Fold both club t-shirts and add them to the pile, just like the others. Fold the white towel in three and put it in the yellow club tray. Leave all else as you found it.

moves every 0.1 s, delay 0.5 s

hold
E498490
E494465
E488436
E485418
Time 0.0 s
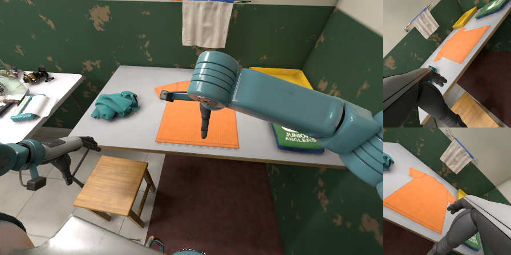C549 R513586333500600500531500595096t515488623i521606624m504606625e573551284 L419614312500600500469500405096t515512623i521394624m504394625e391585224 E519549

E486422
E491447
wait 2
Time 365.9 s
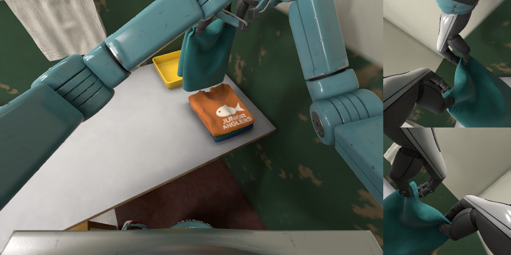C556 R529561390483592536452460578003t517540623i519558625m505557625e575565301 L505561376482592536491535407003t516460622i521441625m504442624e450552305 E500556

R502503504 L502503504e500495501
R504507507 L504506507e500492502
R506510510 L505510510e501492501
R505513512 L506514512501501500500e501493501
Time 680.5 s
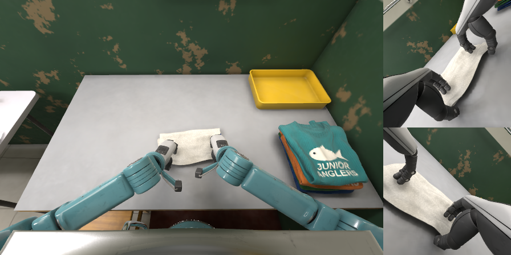C555 R522643318500600510497490600050t515514624i521579626m504579625e586605251 L482643312502599510478510403043t515482624i521424625m504424625e412604246 E500556

R501503500
Rt501503501i500498500m500498500 Lt501498500i500502500m500502500
R501504500t501504500i500497500m500499500 Lt501495500i500503500
Rt501510499i499493499m500497499 Lt501490499i500506499m500503499
Rt501516498i499490498m500495499 Lt502484498i500509499m500504499
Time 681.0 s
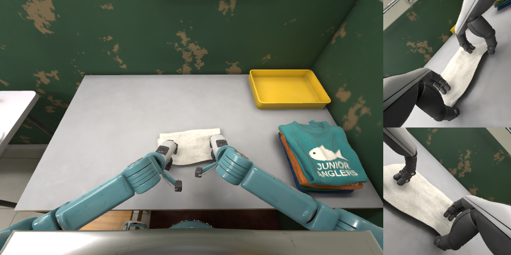C555 R522643318500600509497491600050t514514624i521579626m504579625e586605251 L482643312502600510478510403044t514483624i521424625m504424625e412604247 E500556

Lt501487498i500507499m500504499
R500503501t501513498i500493499m500495499 Lt501489498i500507499m500505500
Rt501510498i500494499m500494499 L500501500t499506502i500498501m500501501
R500502500t501506499m500495500 L500502500t499506502i500498501m500499501
R500502500t500502500i500498500 Lt499501501i500501500m500501500
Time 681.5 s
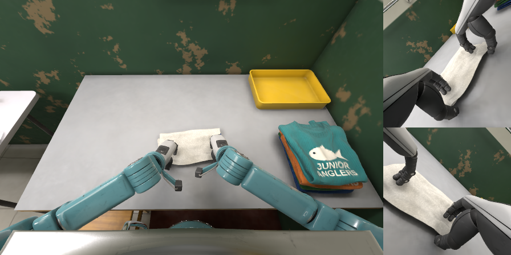C555 R522643318499600509497491600043t515517624i521574625m504577625e586605251 L482643312502600510478510403036t515478624i521428625m504426625e413604247 E500556

R500503500t499497501i500500501m500498501 L500504499t500498500i500504500
Rt499496502 Lt499500500i500503500
R501504500t499495502i500501501
Rt499494502 Lt500503501
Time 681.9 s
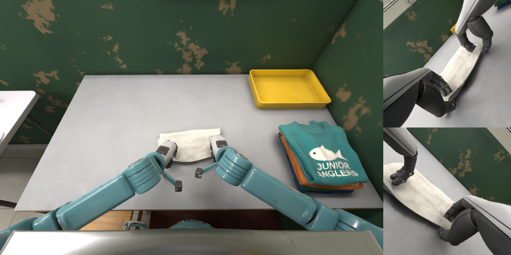C555 R522644318500600509497491600019t516533622i521564623m504570624e586605251 L482644312502599510478510403021t516468623i521433625m504430625e413604246 E500556

L499503501500500500500
Li500499500
Rt499493502i501502501 Lt500504501
Rm500499501 Lm500502500
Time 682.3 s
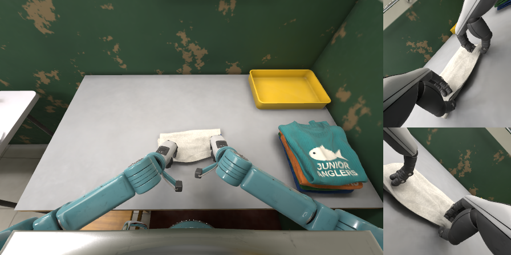C555 R522644318499599510497490599017t516534622i520564624m504568625e586605251 L482644312502599510478510403019t515467623i521436625m504431625e413604246 E500556

Rt499492503i501503501 Lt500502501i500501500m500500501
Rt499491503 Lt500497500i500504499m500501500
Rt499489502m500499500 Lt501492498i500507498m500502499
Rt499493502i500498500m500497500 Lt501488497i500509498m500504499
R501505499t499498500i499496499m500498499 Lt501485495i499510497m500506498
Rt500504499i499493498m500497499 L500502500
Rt500508498i499492498m500497499 Lt500493498i500505499
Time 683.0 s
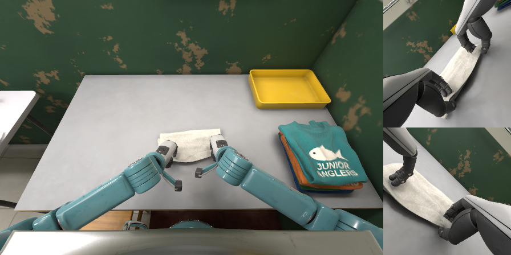C555 R522644318499599510497490599019t516533623i521566625m504567625e586605251 L482644312502599510478510403019t515468623i521435625m504432625e413604246 E500556

L500503500t500496499i500503499m500501500
Ri500497499 Lt500499500i500502500m500500501
Rt500503500m500498500 Lt499501500i500501500
Rt500500501i500499500m500499500 Lt499503501i500499501m500499501
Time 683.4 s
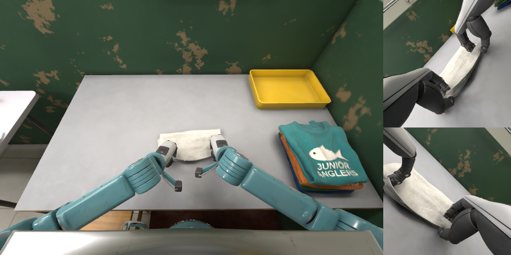C555 R522644318499600510497490599017t516533623i521564625m504565625e586605251 L482644312502599510478510403004t517458621i521443623m504436624e412604246 E500556

Rt500501500m500499500 Lt499501501i500500501
Rt501506498i500495499m500496499 Lt500498500i500502500m500500501
R501505500t501509497i500493498m500495499 L500504500t500494499i500504499m500502500
Rt502517493i500488496m500493498 Lt501487495i500509497m500505499
Rt502516493i499488496m500494498 Lt501484494i500510496m500506498
Rt502517493m501494498 L499503500t502482492i499513495m501506498
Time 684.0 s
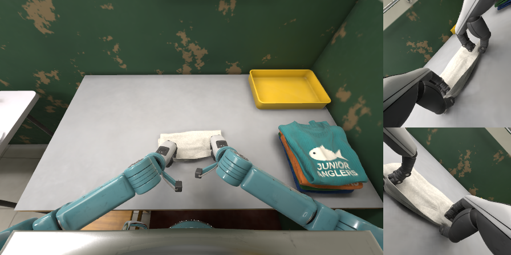C555 R522644318500599510497490599008t516538622i521560624m504563624e586605251 L482644312502599511478511403004t516460622i521443624m504438624e413604246 E500556

Ri499488495 Lt502481492i499514495m501505498
Ri500487495m501494498 Lt502481491m500504498
Rt503518492 Lt502480491i499515494m500504499
Lm500504499
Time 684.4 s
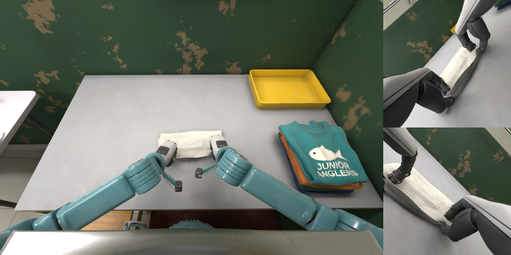C555 R522644319500599510497490599002t516542621i521557623m504560623e586605251 L482644313502599511478511403002t516459622i521444624m504440624e413604246 E500556

Rm500493498 Lt502479491i499516494
Lm500504498
Ri499486495 Li499516493
Lt502478490i498517493m500505498
Rt502519492
Rm500493497 L499504500
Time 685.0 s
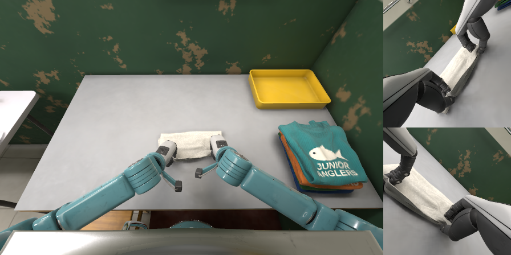C555 R522644318499599510497490599001t516542622i521557624m505559624e586605251 L482644312502599511478511403000t516458622i520444624m504444623e412604246 E500556

R500505499i498486494
hold
R501502500i499485494 L498502501
R501500500499499500500 L499499501
R501495502 L499495502499499501500
R500491502t502520491m500493497 L500491503
R500489502 L500489503500500501500i501518492
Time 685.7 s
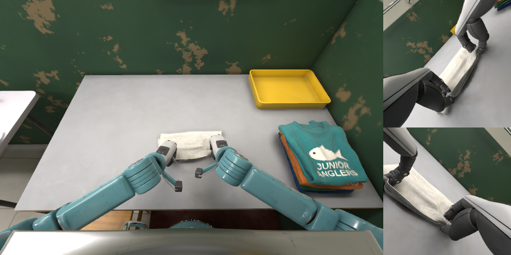C555 R522644319499599510497489599001t516542622i521557624m504558624e586605251 L482644312503599511478511403000t515458623i519444625m504445623e413604246 E500556

R500489502500499500500 L500489502500500502500
R500489503 L500489502
R500489503m501493498 L501489503500499501500t501478490i495516493m500504499
R499489502499499500500 L501489503
